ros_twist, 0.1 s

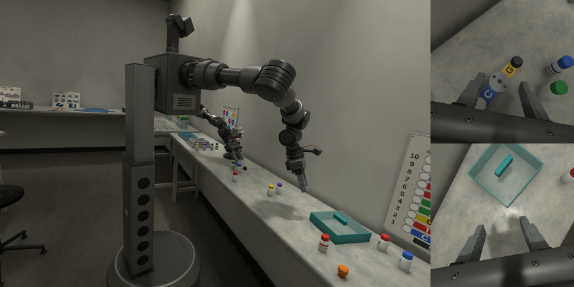R 355 -656 132, 21 -35 -91, -87 -50 0, 58. L 511 -90 49, 21 -64 -74, -95 -31 0, 58. Base. Camera -413 -1085 467, 57 79 -24, 82 -56 9

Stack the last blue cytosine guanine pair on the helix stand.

right_twist: {linear: {x: 0.000, y: 0.000, z: 0.000}, angular: {x: 0.00, y: 0.00, z: 0.00}}
right_gripper: {position: 0.058}
left_twist: {linear: {x: 0.018, y: -0.028, z: -0.058}, angular: {x: 0.00, y: 0.00, z: 0.00}}
left_gripper: {position: 0.058}
cmd_vel: {linear: {x: 0.000, y: 0.000}, angular: {z: 0.00}}
